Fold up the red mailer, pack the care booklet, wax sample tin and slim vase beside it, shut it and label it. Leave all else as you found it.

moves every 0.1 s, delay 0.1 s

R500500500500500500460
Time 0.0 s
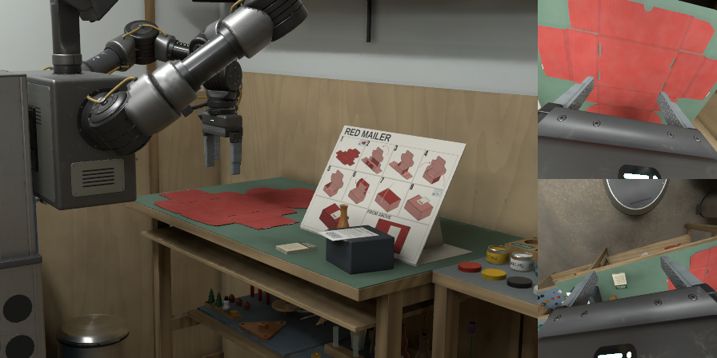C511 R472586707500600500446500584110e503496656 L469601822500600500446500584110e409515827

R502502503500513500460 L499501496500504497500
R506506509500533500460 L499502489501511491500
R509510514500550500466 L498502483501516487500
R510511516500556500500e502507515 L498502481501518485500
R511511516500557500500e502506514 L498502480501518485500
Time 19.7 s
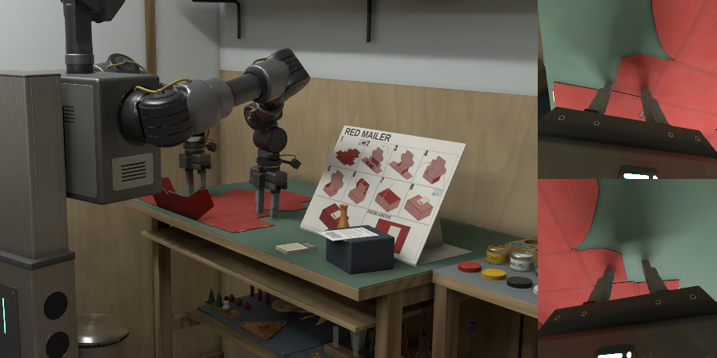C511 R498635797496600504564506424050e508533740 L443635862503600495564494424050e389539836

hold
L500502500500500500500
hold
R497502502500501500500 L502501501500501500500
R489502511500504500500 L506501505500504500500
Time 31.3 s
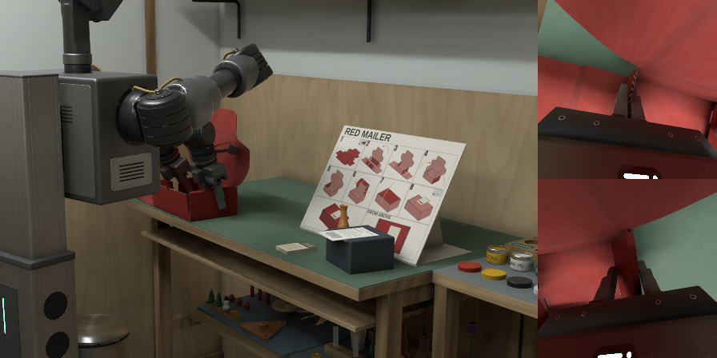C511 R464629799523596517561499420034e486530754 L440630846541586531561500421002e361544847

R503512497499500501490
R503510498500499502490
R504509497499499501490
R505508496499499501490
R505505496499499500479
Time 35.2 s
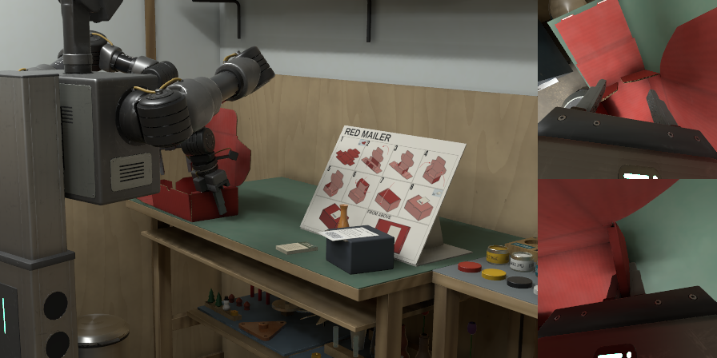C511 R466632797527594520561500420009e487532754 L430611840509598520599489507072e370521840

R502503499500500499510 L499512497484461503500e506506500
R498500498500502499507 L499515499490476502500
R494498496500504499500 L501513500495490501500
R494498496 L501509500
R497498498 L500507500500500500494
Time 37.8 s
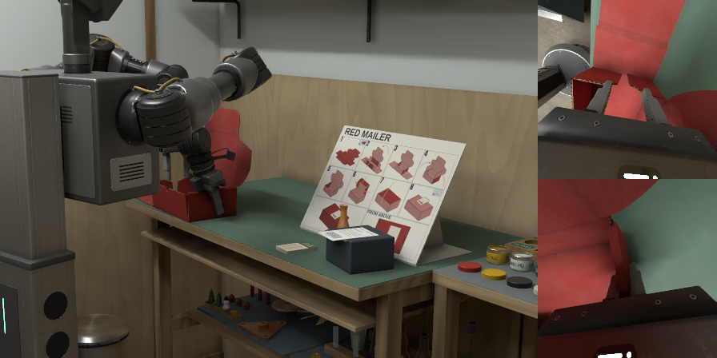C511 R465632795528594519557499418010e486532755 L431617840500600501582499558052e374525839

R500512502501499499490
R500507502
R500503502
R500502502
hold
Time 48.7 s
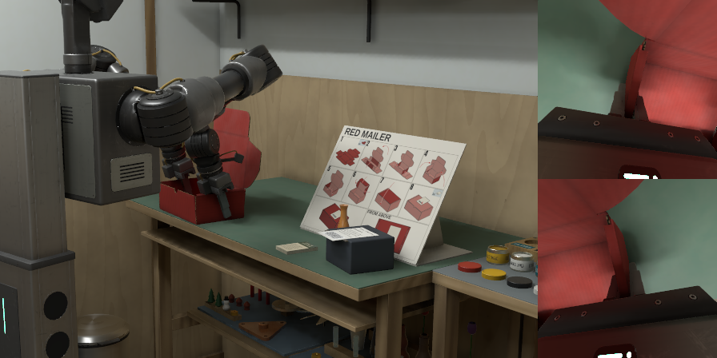C511 R470633788527595518555500417009e492531751 L440631834526595517555500416009e373533842

R500509503 L499516503e502508501
R500511503 L498517503
R500511503
R500511503501500498510 L498513503500500500505
R500510503502500498504
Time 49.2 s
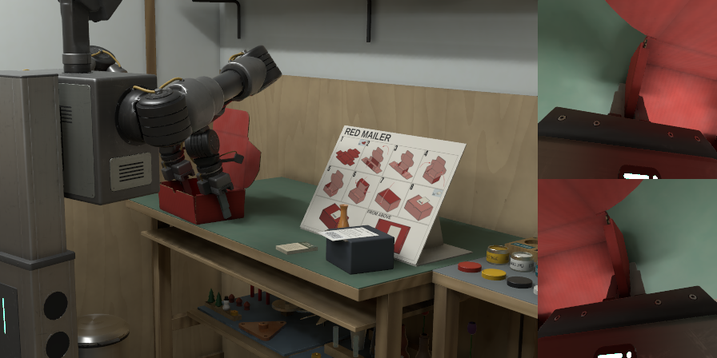C511 R470633788527595517555500416016e492531751 L440632835529594519555500416009e373534842

R501509503 L499511503
hold
hold
hold
R502503502501500496506 L500503503501500497506
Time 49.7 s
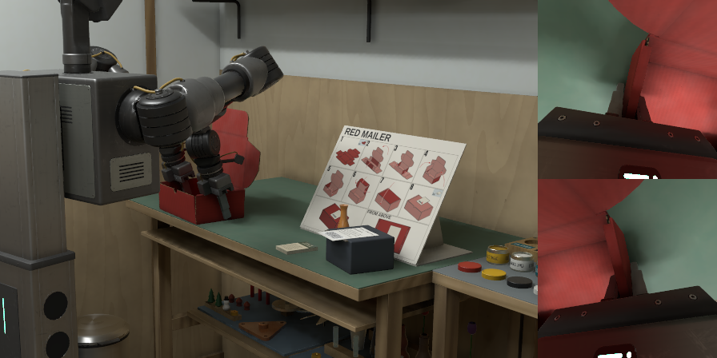C511 R470634789525595518555501417014e493532751 L439634834526595518555501417014e374534842

R502498502 L500497503
R502497502
L501498503
hold
hold
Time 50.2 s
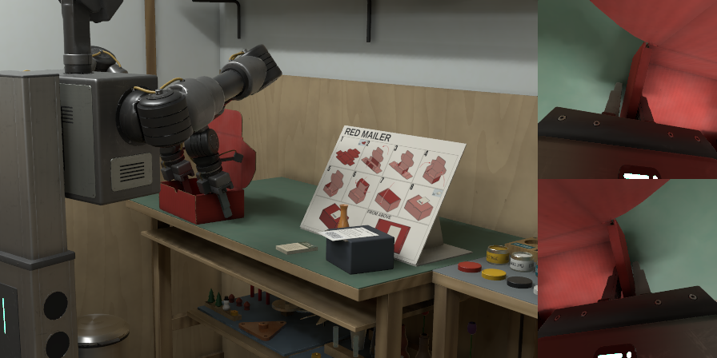C511 R470632789528594519555500417020e492531751 L439633835527594519555500417020e373534842

L500500500
hold
hold
R500476500500500499522 L501477500500500500522
R501452500499500500540 L501453500501500500540
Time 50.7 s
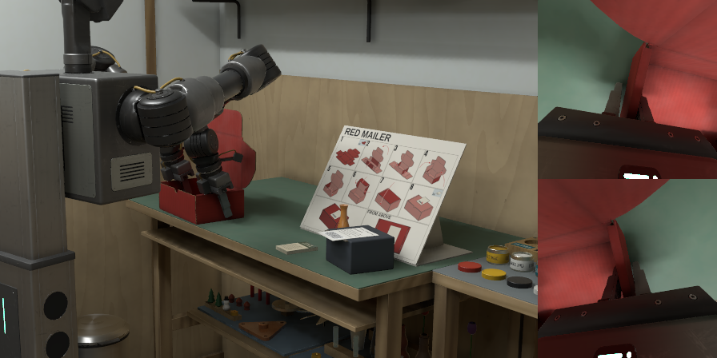C511 R470632789528594519555500417020e491530751 L439632835528594519555500417020e372534842

R501434499498501502540 L496437501501498500540e487455491
R502438492496502505540e505450474 L486440501499494500536e478458492
R513459476494502509540e523464466 L469454507495485499500e462469498
R526484460492503512527e544485457 L454468512491476497500e446482503
R536504449492503513500e557503452 L444476514489468496500e437490504
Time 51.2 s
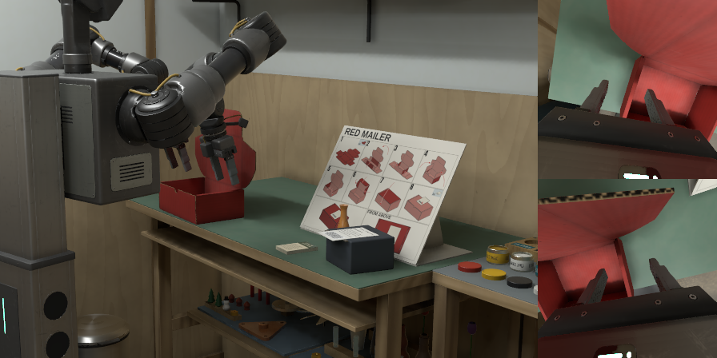C511 R473607784522597513553499415081e494511741 L432607837527594520565497424064e363517840

R539513447494503511500 L443475512488464495500e435492500
R539515445496502508500 L441474509489463496500e439492496
R536515445497502505500 L439476507492464498500e443492492
R536515445497502504500 L437478506494467499500e446494489
R536515446498502503500 L437480506495470500500
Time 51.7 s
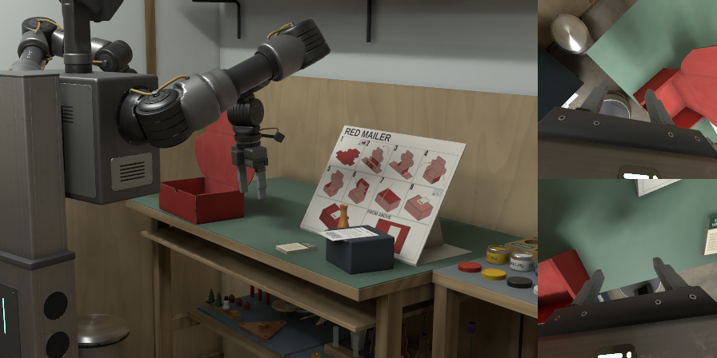C511 R491613759508600505550500413086e519515717 L404595842523596519595483473064e333513839

R537514446498502503500 L437481506496474500500
R536512445498502502500 L440484504496478501500
R535510444498502502500e522514434 L460490502498486501500
R534508443499502503500e516513429 L481496501
R533506442498502503500
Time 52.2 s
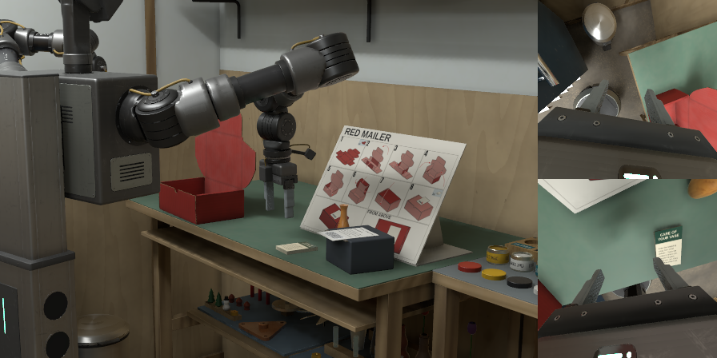C511 R508619732503600502547500412086e533522688 L379588844517596520598481508064e309515833

R531504444498502503500
R520502461
hold
hold
hold
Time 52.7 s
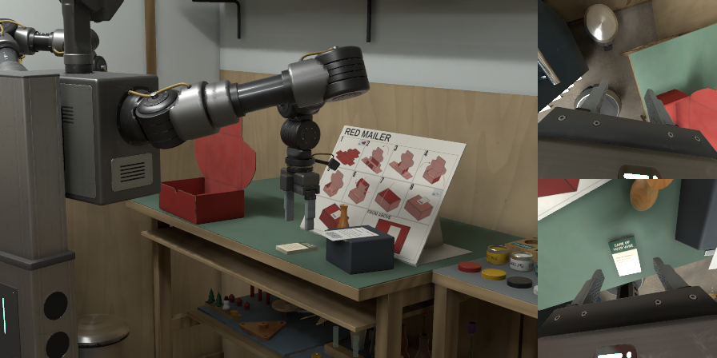C511 R517620714500600501546501411086e536528661 L379588843516597521598482508064e308514833

hold
hold
hold
R501500498 L500499499
hold
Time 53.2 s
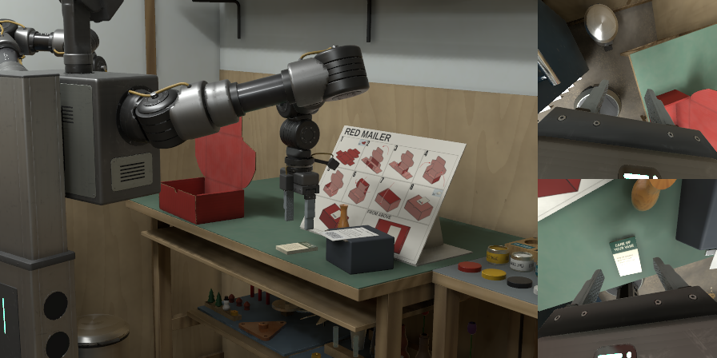C511 R517620714500600500546500411086e536527662 L379588844516597520598482508064e308514833

hold
R500500500 L500499499
hold
hold
R497520500500499500500
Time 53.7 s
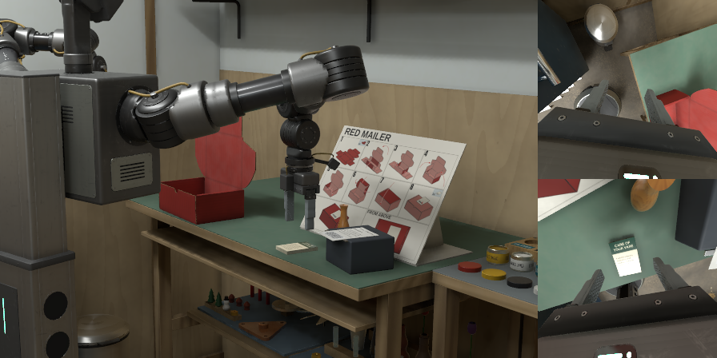C511 R518620714500600500546500411086e536527662 L379588844516597520598482508064e309514833

R496538500
R496542499500499500500e507530510
R499530500500499500460e505524506
R500515500500500500460
R499505499500500500460
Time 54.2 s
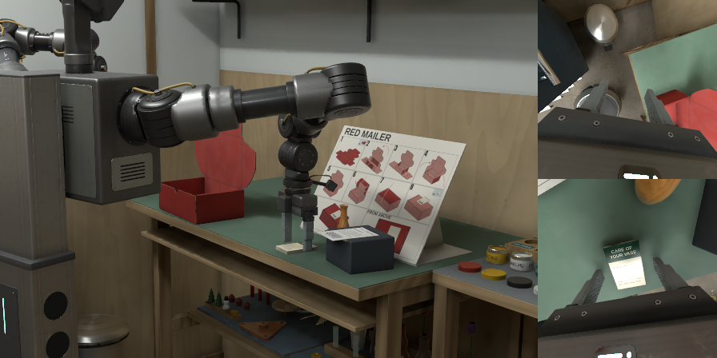C511 R517634714500600499547500412086e538536665 L380588844516597520598482508064e308514833

R499500500501500500460
R500499500501500500460
R501500500500500500460
R500496501500499500490
R497478508500495500490
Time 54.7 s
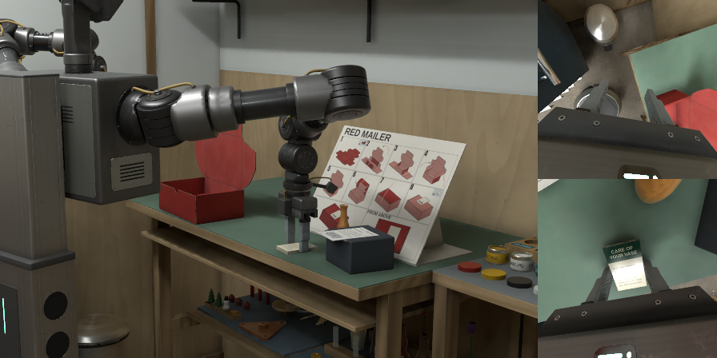C511 R516635714500600500547500412054e539538665 L379588844516597520598482508064e308514833

R493458519501488500490
R484452534501477501500
R475458546501468502500e491466544
R466467552501463502500e488469556
R460472552501462502500e485472558
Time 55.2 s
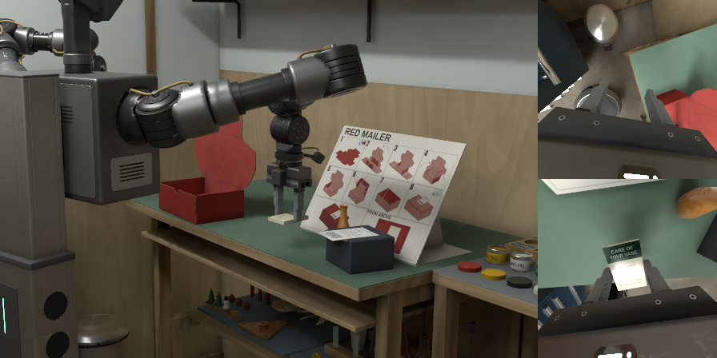C511 R510617727499600501573502431054e537527674 L379588843516597520598482508064e309514833

R454476548501463502500e482476557
R449478545502463502500e478478556
R447482543502466501500e474481557
R447485543501468501500e469483558 L500500500
R447489545500470500500
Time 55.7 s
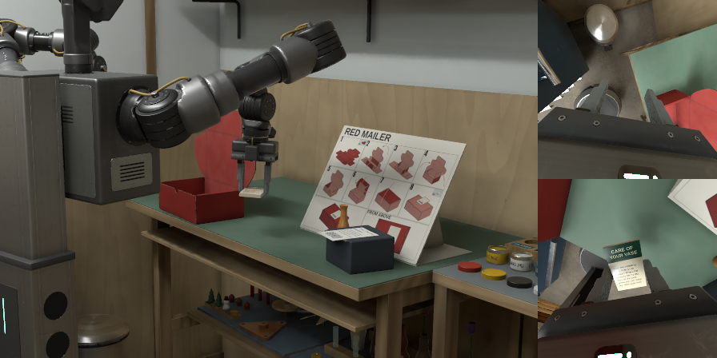C511 R490607748496600501598504479054e527515701 L379588844516597520598482508064e309514833

R448493547500472499500
R451497550501473498500
R455501553501474498500
R463505558501475498500e451502551
R470508562501477499500e449505547
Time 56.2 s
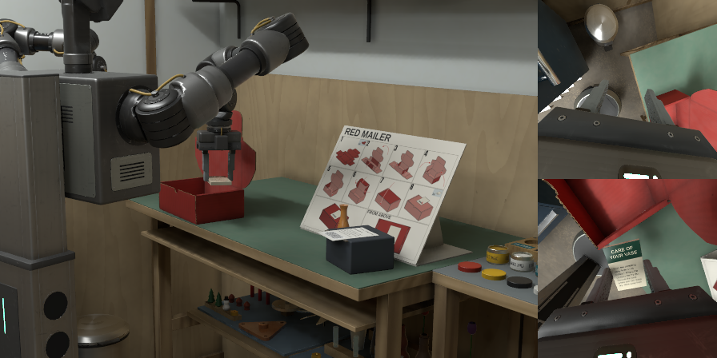C511 R464605773498600499595502530054e507511730 L379588844516597520598482508064e309514833

R480511565501479499500
R488513564501481499500
R496509544501488499500
R500504520
R502500503
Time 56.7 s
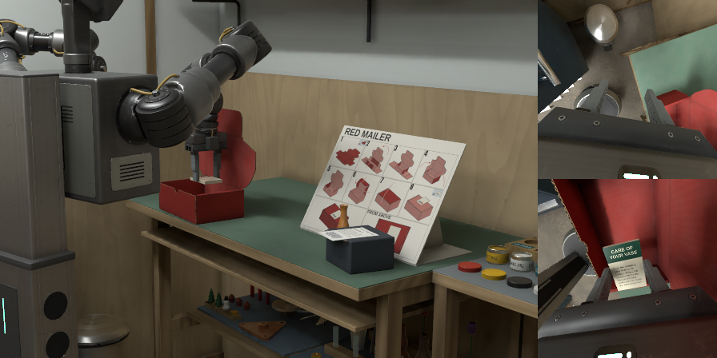C511 R456609800500600499583501556054e485516749 L379588844516597520598482508064e309514833

hold
R501500499501500500500
hold
hold
hold
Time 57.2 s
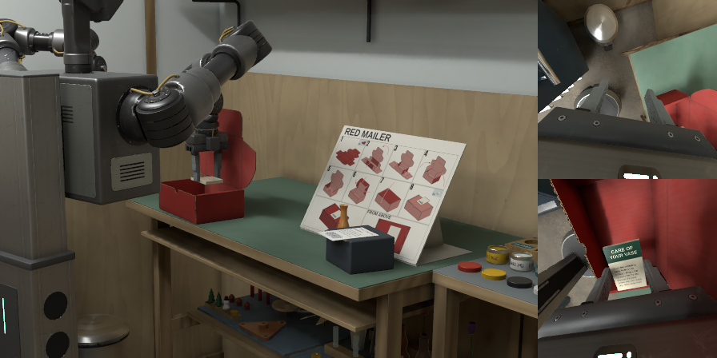C511 R456610800500600500583500556054e485516749 L379588844516597520598482508064e309514833

R501499499
hold
hold
R500499500
hold
